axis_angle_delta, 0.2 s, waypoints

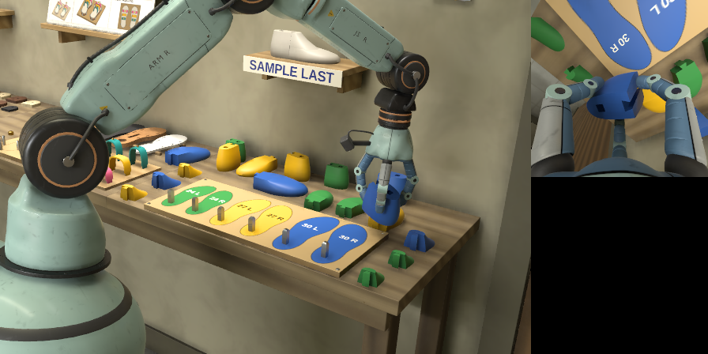R 462 -299 88, -6 2 -100, 94 35 -5, 53, tips 0 -33 146, 30 17 146, -31 18 146. Base. Camera -596 -747 552, 77 53 -35, 57 -82 3

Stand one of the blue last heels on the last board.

position: -2.6 0.7 0.3; rotation: 0.12 0.25 -0.96 15.5; gripper: 3.8; thumb: 0.0 1.3 -0.4; index: -1.9 -0.9 -0.7; middle: 1.9 -1.1 -0.7
base: 0.0 0.0 0.0
